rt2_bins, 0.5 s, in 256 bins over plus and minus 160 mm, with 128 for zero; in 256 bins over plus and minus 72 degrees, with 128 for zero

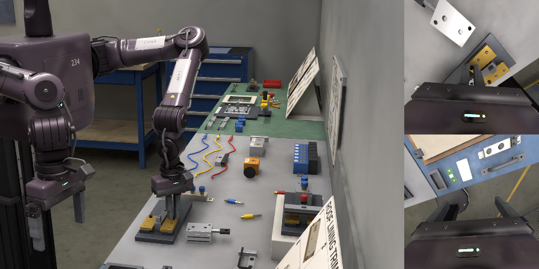R 384 -343 211, 0 0 -100, 0 -100 0, 110. L 406 82 51, 0 0 -100, -61 -79 0, 9. Base. Camera 1018 -997 694, -41 86 -31, 90 43 -1

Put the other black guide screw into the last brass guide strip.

0 128 128 128 128 128 128 0 129 128 129 128 128 28 255 128 128 128
